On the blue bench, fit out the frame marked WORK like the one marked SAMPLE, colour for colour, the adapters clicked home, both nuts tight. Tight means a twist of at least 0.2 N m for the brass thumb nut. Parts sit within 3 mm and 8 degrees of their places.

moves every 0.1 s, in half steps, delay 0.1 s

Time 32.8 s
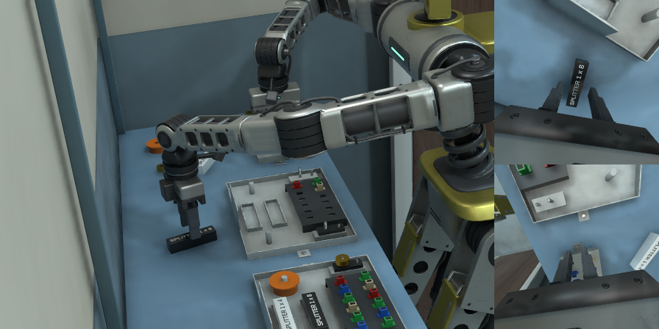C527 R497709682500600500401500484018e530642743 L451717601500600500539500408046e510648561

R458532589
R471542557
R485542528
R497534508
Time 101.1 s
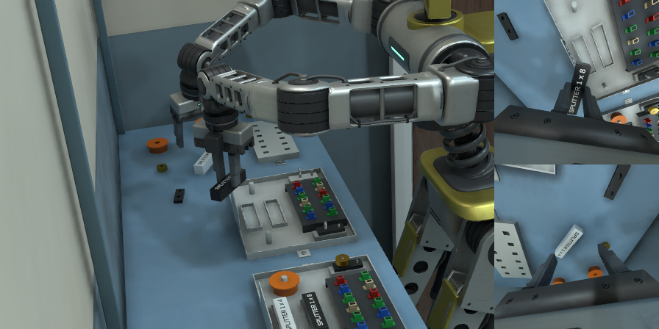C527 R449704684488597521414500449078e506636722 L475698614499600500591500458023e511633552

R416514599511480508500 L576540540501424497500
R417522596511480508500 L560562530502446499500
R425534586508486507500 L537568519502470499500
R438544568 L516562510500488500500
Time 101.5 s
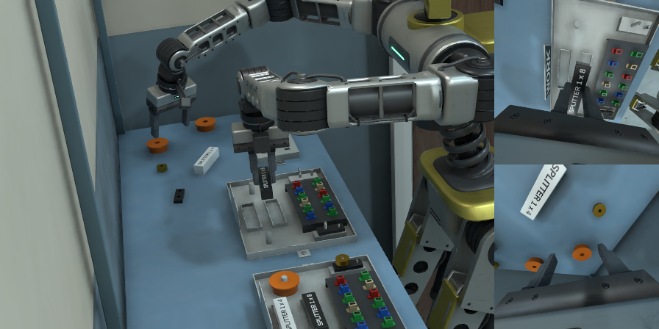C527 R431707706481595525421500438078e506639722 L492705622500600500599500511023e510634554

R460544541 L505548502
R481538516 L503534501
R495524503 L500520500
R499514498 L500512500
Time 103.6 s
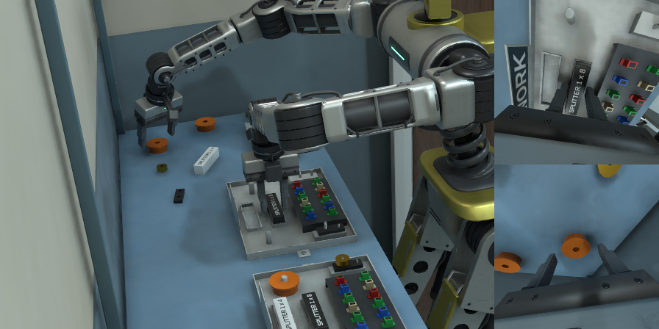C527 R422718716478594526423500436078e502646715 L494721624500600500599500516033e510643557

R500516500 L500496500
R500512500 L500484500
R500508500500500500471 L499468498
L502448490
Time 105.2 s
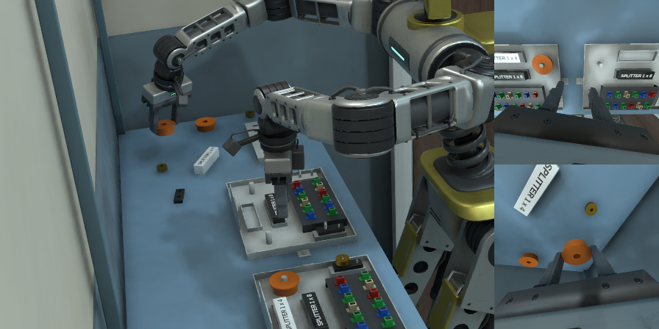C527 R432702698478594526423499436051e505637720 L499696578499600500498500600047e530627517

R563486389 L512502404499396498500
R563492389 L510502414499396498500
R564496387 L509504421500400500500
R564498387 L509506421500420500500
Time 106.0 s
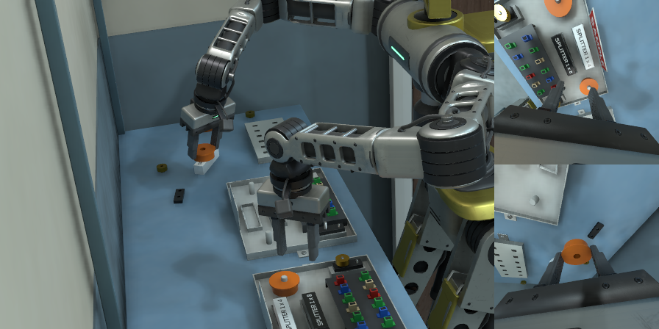C527 R459699651478594526423500436051e497632705 L504699543500600501409500541047e558631498

R563500389
R563502389
R562504388 L500498500
R562510388
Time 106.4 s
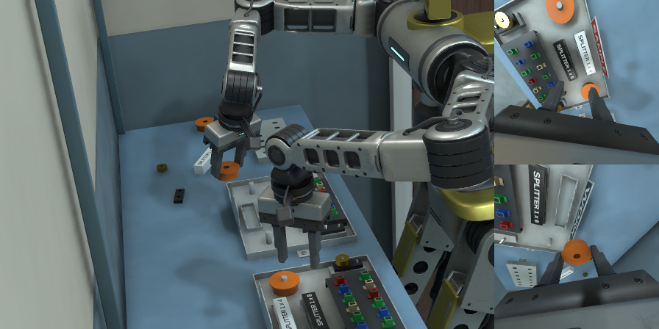C527 R472699627478594526423500436051e492633686 L504700541500600500409500541047e560631497

R563514389
R559520396
R555528405
R540536428
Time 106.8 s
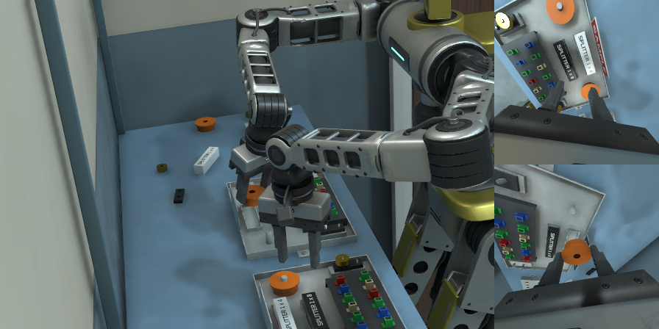C527 R485703604478594527423500437051e492637663 L504700541500600500409500541047e560631497

R525540456
R510536479
R502528495
R498520501
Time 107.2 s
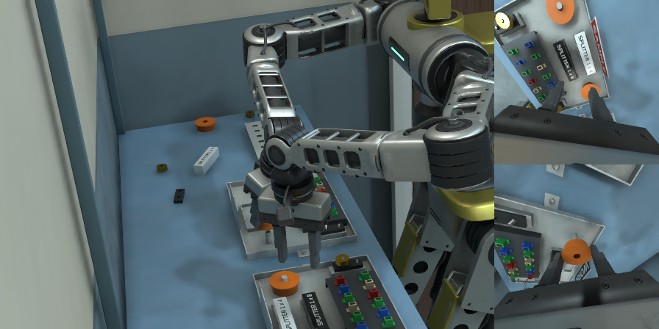C527 R490710596478594526423500436051e496642652 L504700541500600500409500541047e560631497

R498512501
R500506500
hold
hold
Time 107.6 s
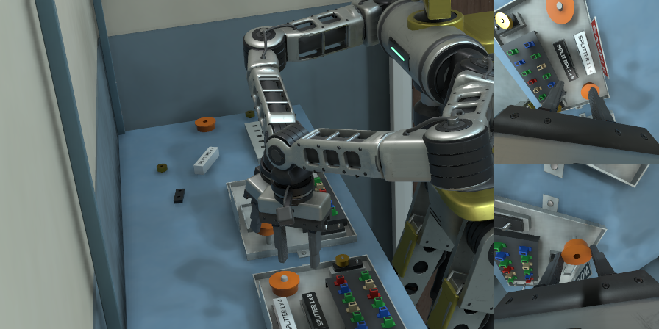C527 R490713596478594526423500436051e496643651 L504700541500600500409500541047e560631497

hold
R500502500
R502504499
R502510499
R502514499
R500520500
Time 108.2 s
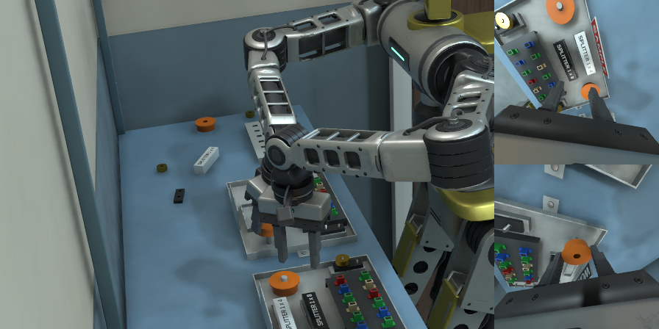C527 R490714596478594526423500436051e496644651 L504700541500600500409500541047e560631497

R500526500
R500526500
R500522500
R500514500
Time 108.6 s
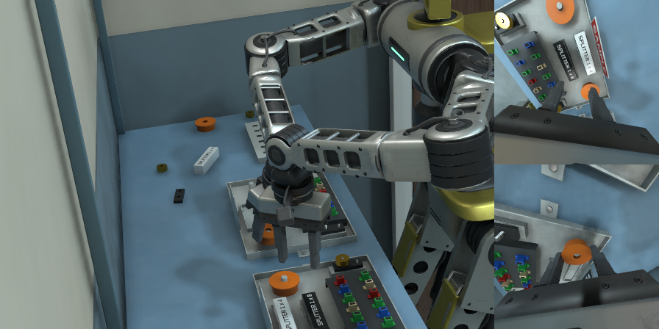C527 R490719596478594526423500436051e496647650 L504700541500600500409500541047e560631497

R500510500
hold
hold
R500502500500502500513
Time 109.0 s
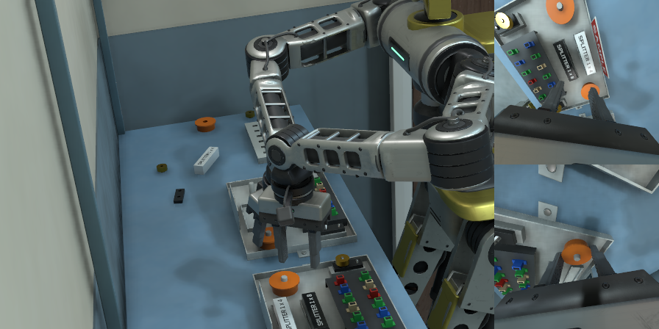C527 R490721596478594526423500436051e497648650 L504700541500600500409500541047e560631497

R500500500
hold
hold
hold
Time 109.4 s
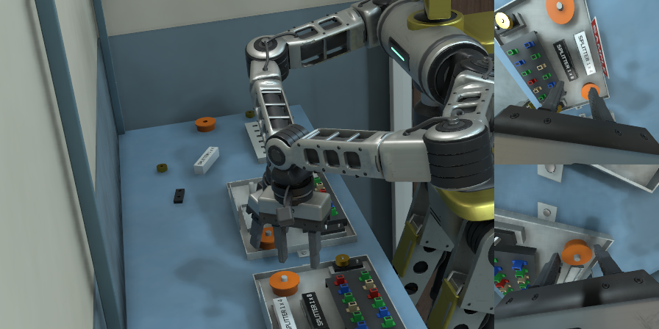C527 R490721596478594526422500437064e497648650 L504700541500600500409500541047e560631497

hold
R500496500
R500484500
R498470501
R493450508
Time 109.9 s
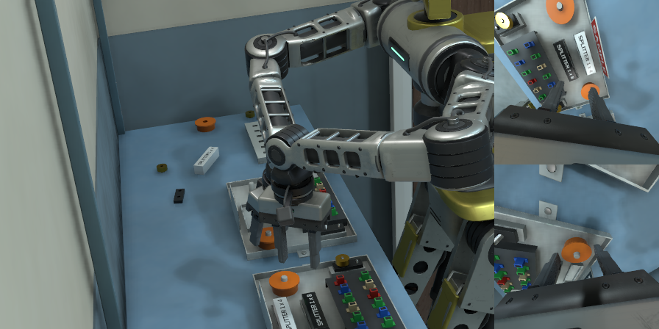C527 R490719596478594526422500437064e496647650 L504700541500600500409500541047e560631497

R484432517499502498478
R464430543495512496500
R440438571492524493500
R424460588487534491500
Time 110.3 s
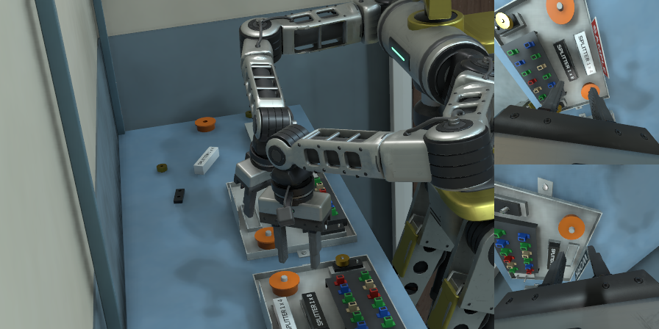C527 R485705602482595525419500442042e494640657 L504700541500600500409500541047e560631497

R418480595484538490500
R415494597482538491500
R415500597483536493500
R414504595484536495500
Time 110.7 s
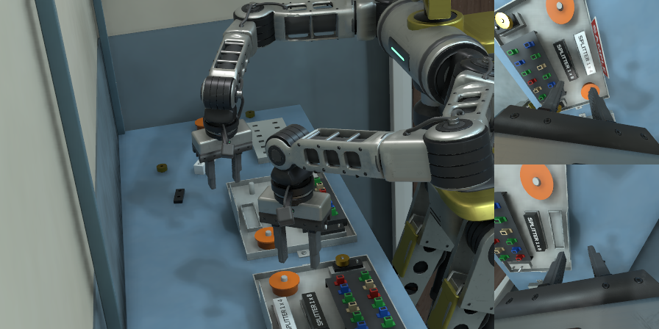C527 R467701622494598517406500466042e491638679 L504700541500600500409500541047e560631497

R414508595482538496500
R413520594480540497500
R419536588481540498500
R436560568487526500500
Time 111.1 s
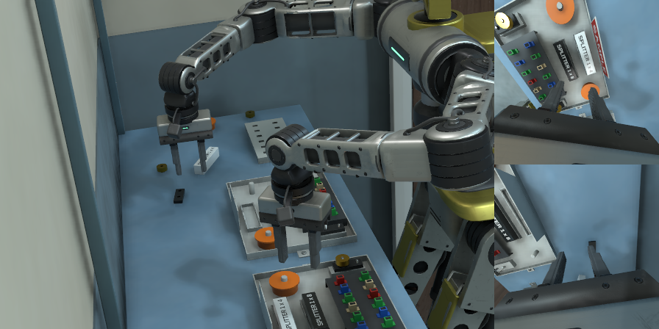C527 R449704642500600504400501493042e493641695 L504700541500600500409500541047e560631497

R457578547496510502500
R479572524
R492552506
R499528498
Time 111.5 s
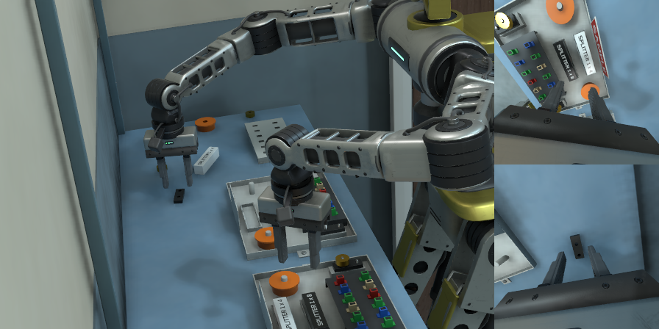C527 R441718651500600500400500502042e494649697 L504700541500600500409500541047e560631497

R502512499
R500504500
R500502500
hold
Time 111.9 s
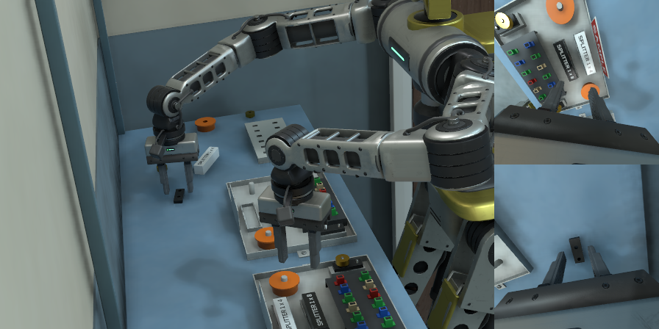C527 R441721651500600500400500501042e494651697 L504700541500600500409500541047e560631497

hold
R499506503500502500500
R497510504
R499514503500502500500
R500514500
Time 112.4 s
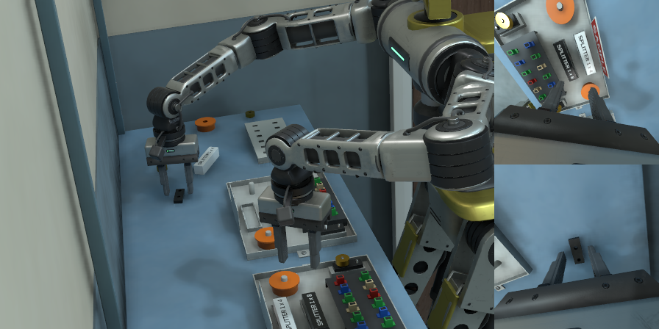C527 R441722651500600500400500502042e495651696 L504700541500600500409500541047e560631497

R500512500
R500508500500500500472
hold
hold
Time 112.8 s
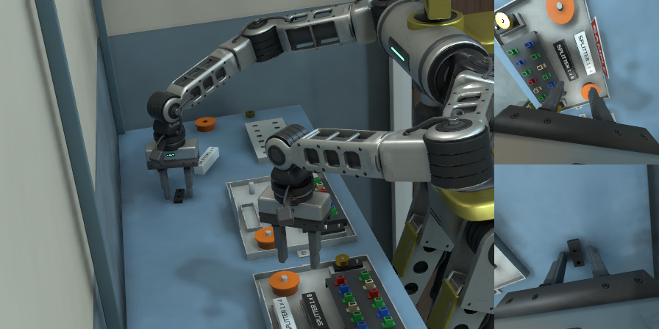C527 R441725652500600500400500503024e495652696 L504700541500600500409500541047e560631497

hold
R500498500
R500488500500500500493
R503474501500500500504
R512454501
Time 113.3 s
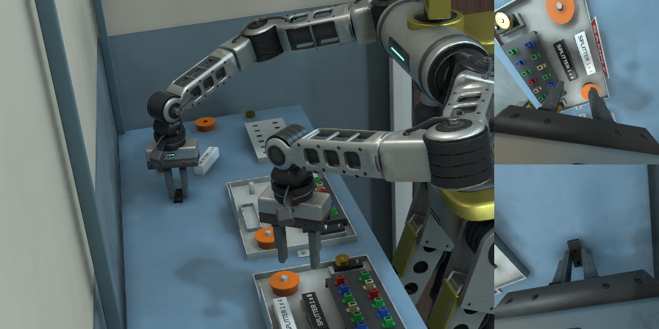C527 R441724652500600500400500503019e495652696 L504700541500600500409500541047e560631497

R526436502500504500500
R555434503499520498500e517460554
R586444506499538498500e522462565
R609460507500564500500
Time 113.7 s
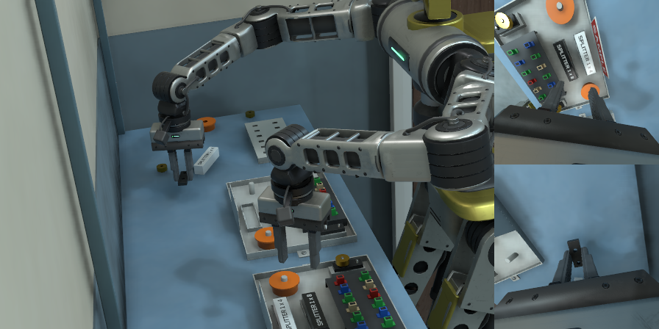C527 R447712652500600500400500509019e496646704 L504700541500600500409500541047e560631497

R624476509499584498500
R628486509499588498500
R631496510501584497500
R632502507501586497500
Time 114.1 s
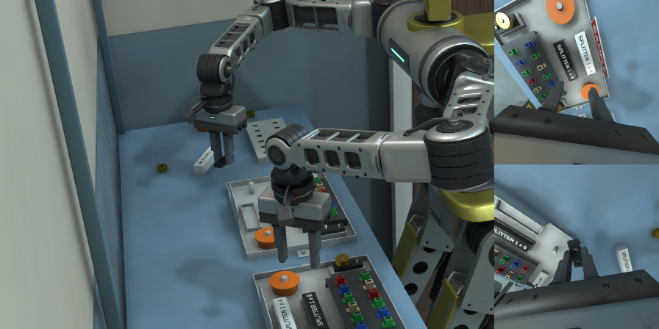C527 R471706654499600500419500558019e503642718 L504700541500600500409500541047e560632497

R630506508499588498500
R618508507499582498500
R604510505499568498500
R582516503501540497500
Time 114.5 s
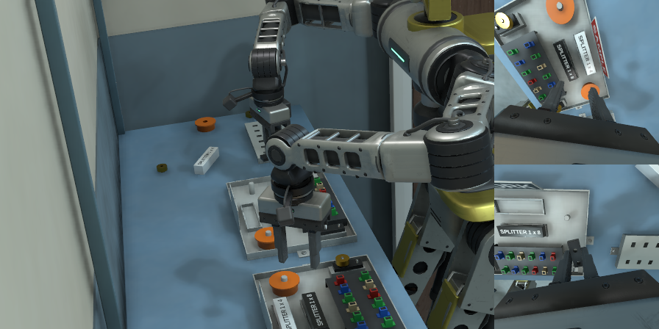C527 R498706656499600500467500594019e510643727 L504700541500600500409500541047e560632497

R558520504e505506504
R530522502
R512520501500500500500
R502516499
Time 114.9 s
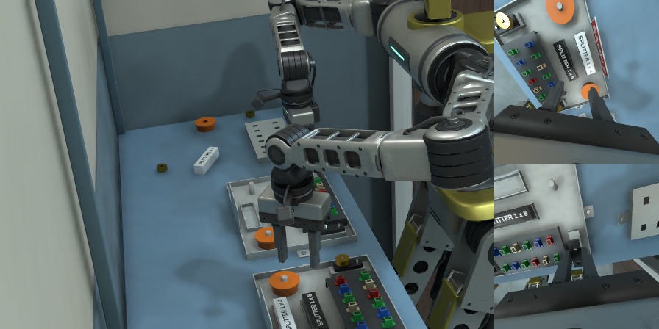C527 R511710656500600500484500599019e511645728 L504700541500600500409500541047e560631497

R500512500
R498510501
R500508500
hold
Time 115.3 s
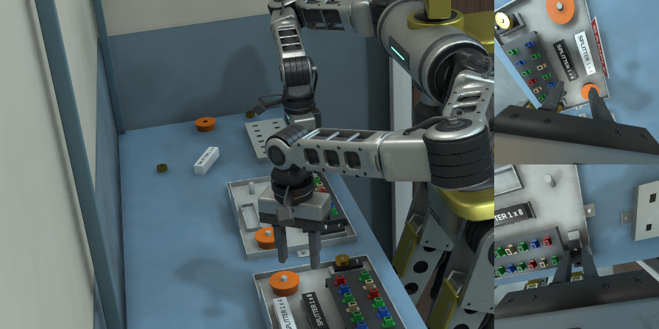C527 R511713656500600500484500599019e511647728 L504700541500600500409500541047e560631497

hold
hold
R500502500
R500504500
R500510500
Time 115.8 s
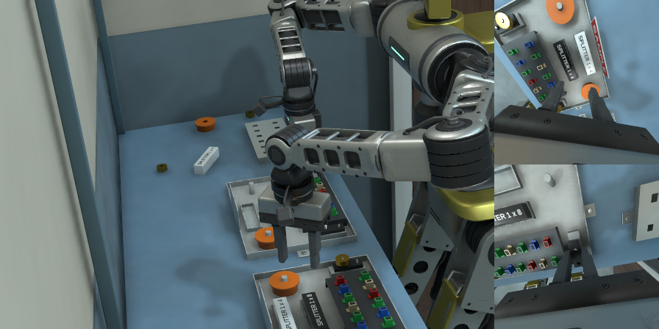C527 R511714656500600500484500599019e511647728 L504700541500600500409500541047e560631497

R500514500
R500518500
R500522500
R501522502
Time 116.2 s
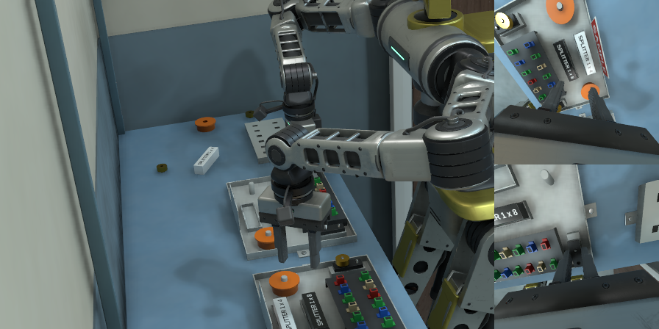C527 R511717656500600500484500599019e511649727 L504700541500600500409500541047e560631497

R501518502
R500512500
R500508500
hold
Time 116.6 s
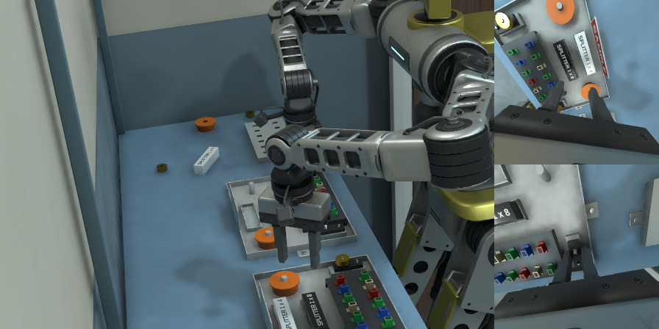C527 R511720656500600500484500599019e511650727 L504700541500600500409500541047e560631497

hold
R500500500500500500510
R500500500500500500509
hold
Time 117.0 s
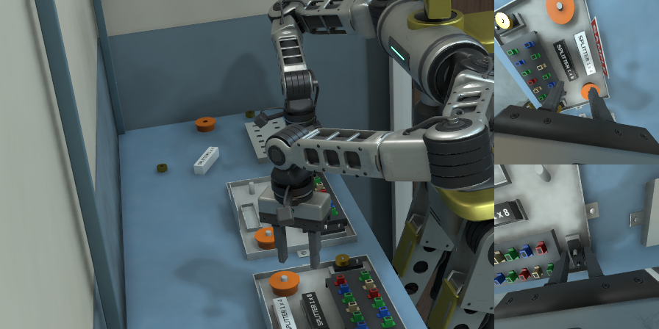C527 R511721656500600500484500599029e511651727 L504700541500600500409500541047e560631497

R500498500
R500496500
R500486500
R497478504
R483474524
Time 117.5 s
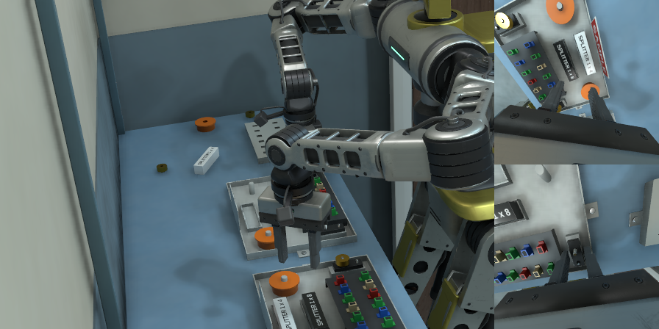C527 R511719657500600500484500599028e511650727 L504700541500600500409500541047e560631497

R463476550500496500540
R445484577500476500540
R423484609504456503540
R411484620503440505507
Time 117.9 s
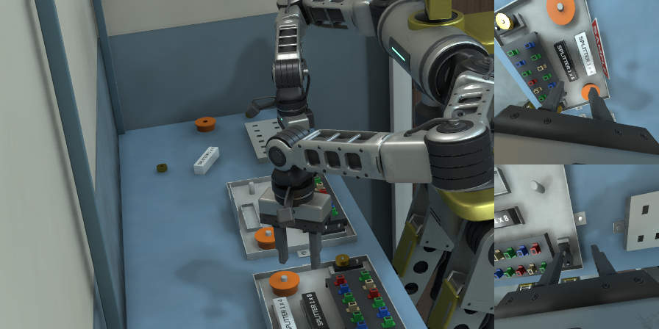C527 R507716664503600498475502597071e519646735 L504700540500600500409500541047e560631497

R498502505500500500503
hold
hold
hold
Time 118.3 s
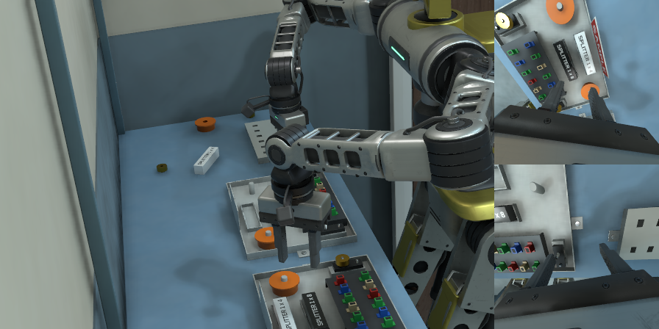C527 R506716665504600495469506595084e521646736 L504700541500600500409500541047e560631497

R496500502501500502500 L501500497
hold
hold
R496498502 L500500500
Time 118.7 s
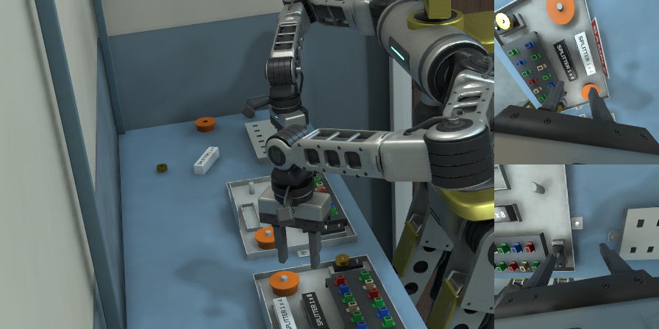C527 R506716665504600495468506595083e521646736 L504700541500600500409500541047e560631497

R496490502
R496480502
R499470503
R499468503
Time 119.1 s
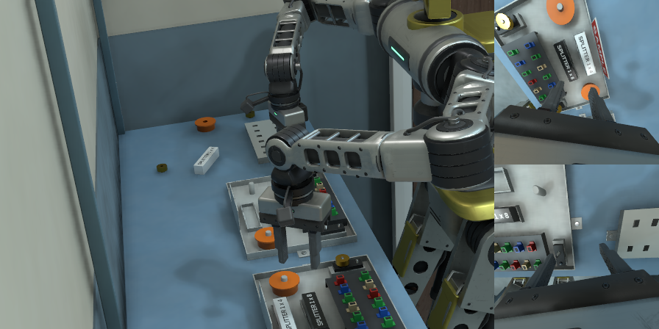C527 R505713665503600496469505595083e521646736 L504700541500600500409500541047e560631497

R486470521
R467474546500498500495
R450482573502476499500
R436488591503452501500
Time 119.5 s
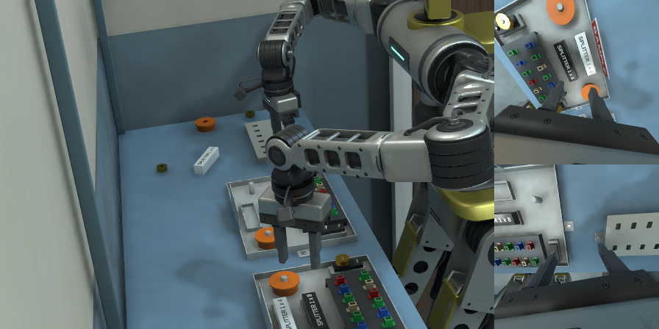C527 R501707672503600496467505594078e525643740 L504700541500600500409500541047e560631497

R430494601503436501500
R427496604502430504500
R425496603502430504500
R427498603502434504500
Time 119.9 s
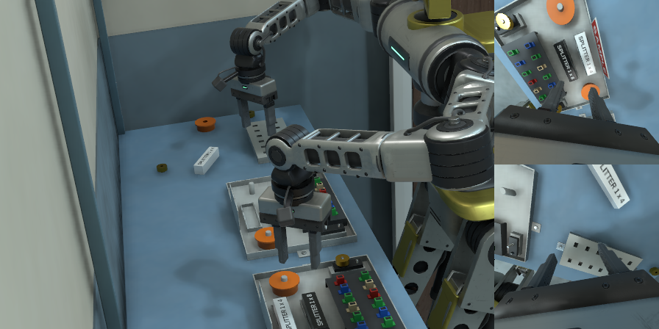C527 R486706693503600499428503570078e534641745 L504700541500600500409500541047e560631497

R427500603502438504500
R427500604502438504500
R425502603501434502500e483496493
R426504601499428503500e474496489
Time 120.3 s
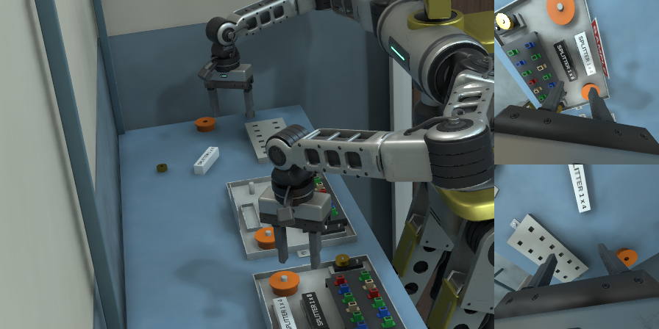C527 R470706715502600500405502531078e535641745 L504700541500600500409500541047e560631497

R426506601500432504500e464500482
R428510597502440504500e459504476
R440526580502462504500
R457544556
